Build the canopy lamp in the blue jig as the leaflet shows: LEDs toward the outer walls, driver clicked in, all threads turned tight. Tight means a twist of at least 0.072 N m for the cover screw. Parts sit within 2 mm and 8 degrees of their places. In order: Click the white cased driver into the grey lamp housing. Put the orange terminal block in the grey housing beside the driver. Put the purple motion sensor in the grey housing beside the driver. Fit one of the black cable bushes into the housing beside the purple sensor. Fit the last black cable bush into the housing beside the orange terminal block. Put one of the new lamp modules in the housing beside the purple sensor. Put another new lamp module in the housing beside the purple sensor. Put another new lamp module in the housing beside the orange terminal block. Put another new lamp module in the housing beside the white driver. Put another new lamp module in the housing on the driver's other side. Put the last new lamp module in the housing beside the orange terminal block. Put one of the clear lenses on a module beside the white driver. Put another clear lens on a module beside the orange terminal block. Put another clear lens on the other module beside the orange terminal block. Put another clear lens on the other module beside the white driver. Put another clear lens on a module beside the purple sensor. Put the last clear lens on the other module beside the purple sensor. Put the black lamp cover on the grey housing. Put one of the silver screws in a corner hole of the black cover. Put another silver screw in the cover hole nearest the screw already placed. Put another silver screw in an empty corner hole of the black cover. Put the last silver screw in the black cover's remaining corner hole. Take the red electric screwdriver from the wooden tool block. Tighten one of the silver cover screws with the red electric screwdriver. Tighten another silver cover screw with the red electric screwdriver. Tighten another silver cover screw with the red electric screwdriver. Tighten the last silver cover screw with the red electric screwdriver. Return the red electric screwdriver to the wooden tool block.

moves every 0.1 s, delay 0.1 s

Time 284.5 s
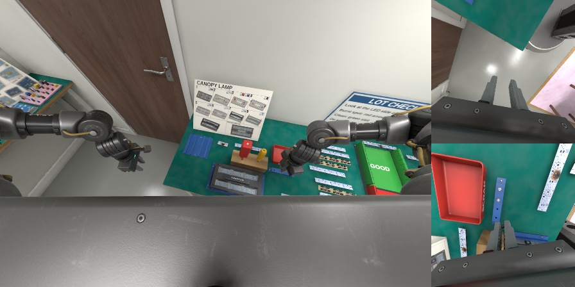C561 R582675310500600500520500402008e633571302 L411663312500600500501500400027e360561300

R485500487500462500500
R485501487500461500500e489503511
R485501488500461500500e487503512
R485500491500463500500e486503512
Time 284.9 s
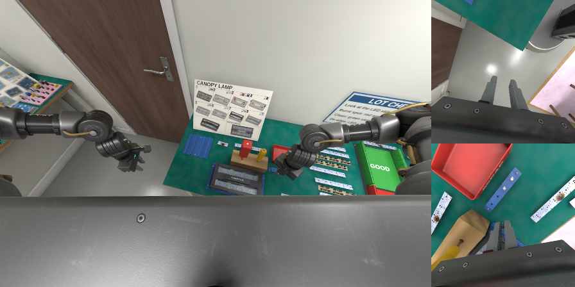C561 R576675305500600500568500427008e629572306 L411663312500600500500500400027e360561300

R482501493500469500500e483506513
R479502498500476500500e479506516
R475503505500487500500e474506519
R472504511500495500500
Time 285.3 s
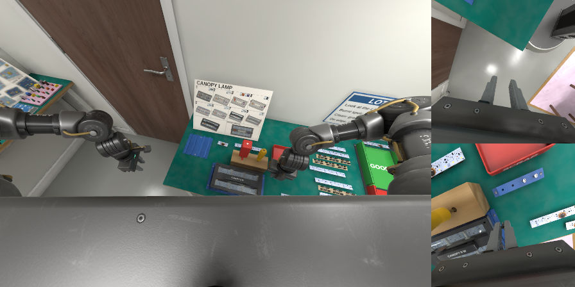C561 R569675303500600500593500464008e622574312 L411663312500600500501500400027e360561300

R475507512
R482508509
R490506504
R497503501
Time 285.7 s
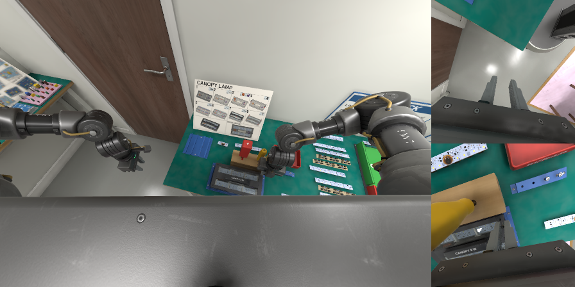C561 R559678307500600500595500468008e612577318 L411663312500600500500500400027e360561300

hold
hold
hold
hold
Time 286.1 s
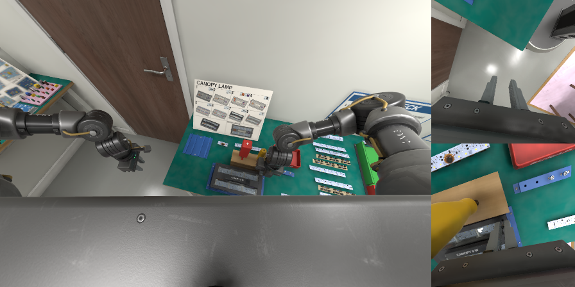C561 R558679307500600500595500468008e610578319 L411662312500600500501500400027e360561300

R500500500
R500502501
R501505502
R501507502
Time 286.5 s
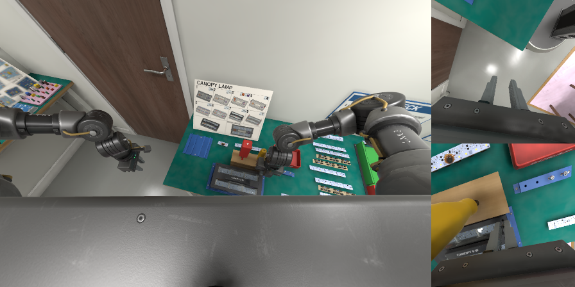C561 R558679307500600500595500468008e611578318 L411662312500600500501500400027e360561300

R500508501
R500507500
R500507500
R500505500
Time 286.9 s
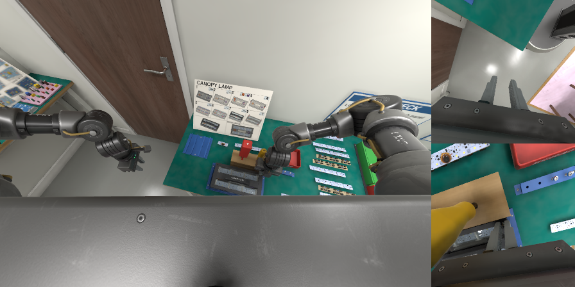C561 R558682308500600500595500468008e610580318 L411662312500600500501500400027e360561300

hold
hold
hold
hold
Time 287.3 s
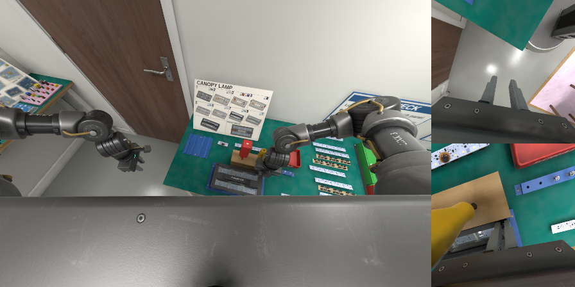C561 R558683308500600500595500468008e610580318 L411663312500600500501500400027e360561300

R500502501
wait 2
R499502500
hold
R499502499
R500502498
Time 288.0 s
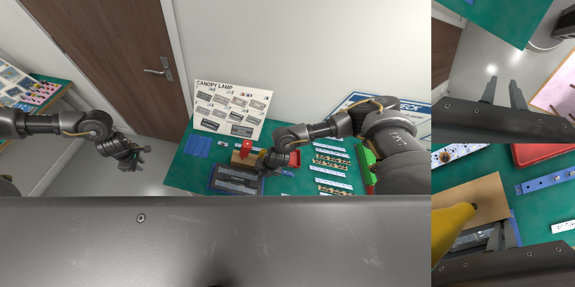C561 R558683308501600500595500468008e610580318 L411662312500600500500500400027e360561300

hold
R501502499
R502502499
hold
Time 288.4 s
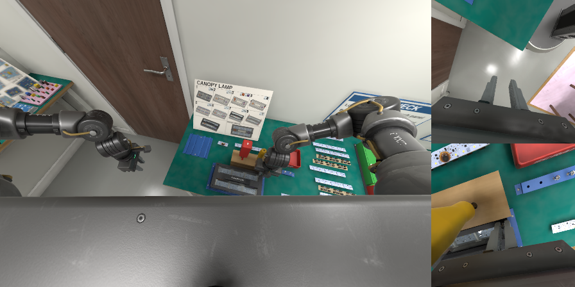C561 R558683308500600500595500468008e610581318 L411662312500600500500500400027e360561300

R502502500
R502502501
hold
hold
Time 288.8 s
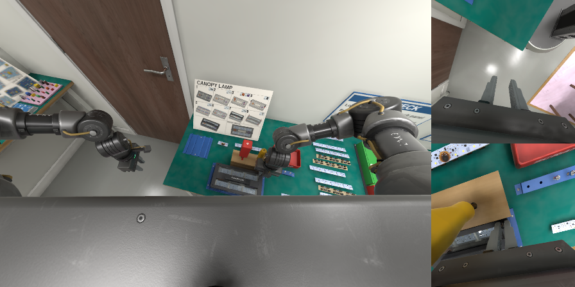C561 R558683308500600500595500468008e611580317 L411662312500600500501500400027e360561300

R501502501
hold
R501503500
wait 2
R501503501
R500502502
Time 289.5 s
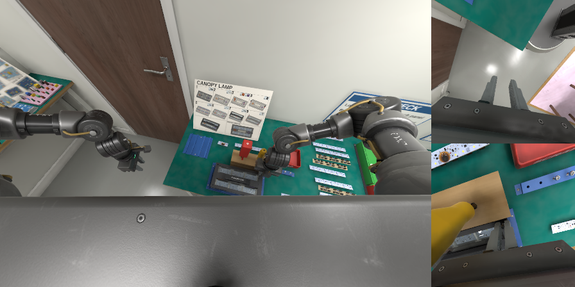C561 R558683308500600500595500468008e611581318 L411662312500600500501500400027e360561300

hold
R499502501
hold
R499502500
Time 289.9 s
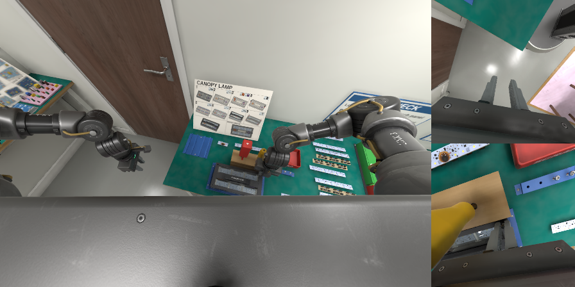C561 R558683308500600500595499468008e610580318 L411662312500600500501500400027e360561300

R499502499
R500502498
hold
R501502499
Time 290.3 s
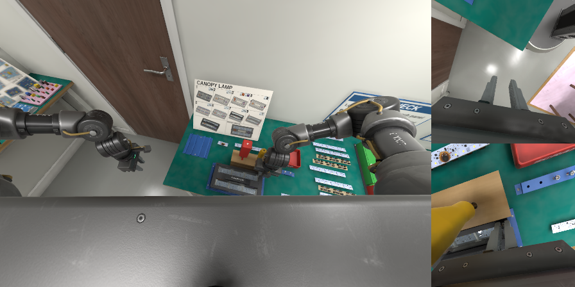C561 R558683308500600500595500468008e610581318 L411662312500600500500500400027e360561300

R502502499
R503502500
hold
R503502501
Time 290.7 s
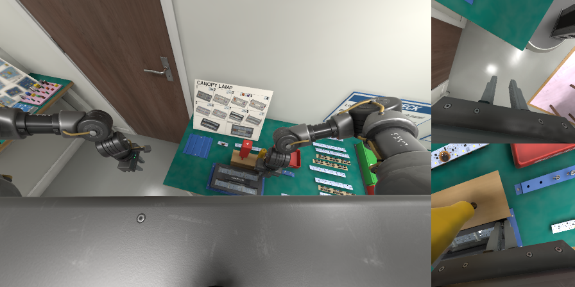C561 R559683308500600500595500468008e611581317 L411662312500600500500500400027e360561300

R502502502
hold
R501502501
R500502500
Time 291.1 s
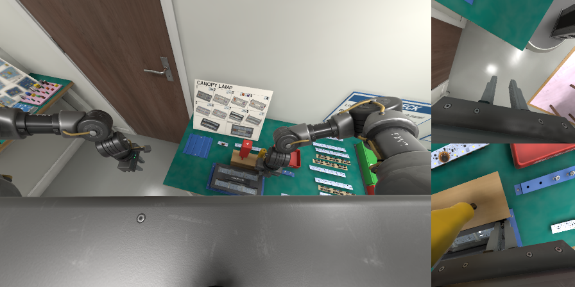C561 R559683308500600500595500468008e611580317 L411662312500600500501500400027e360561300

R500503500
hold
hold
R500494500
R500486500
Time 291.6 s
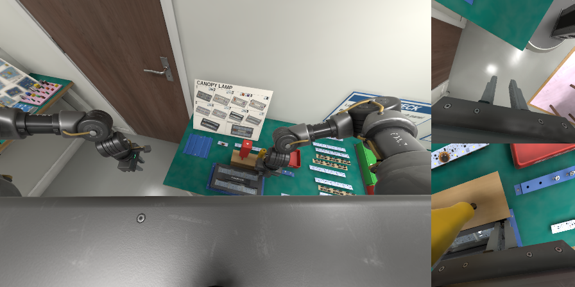C561 R559683308500600500595500468008e611581318 L411662312500600500501500400027e360561300

R500487501
hold
R500499499
hold
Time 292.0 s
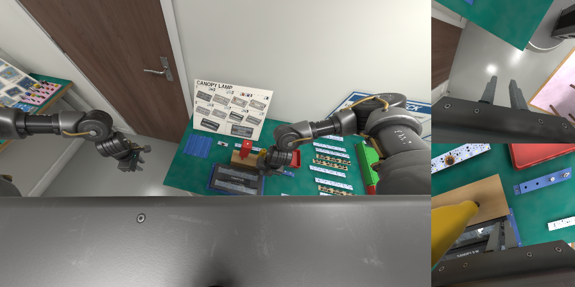C561 R559679308500600500595500468008e611578318 L411662312500600500500500400027e360561300

hold
hold
hold
R499503500
R499507500
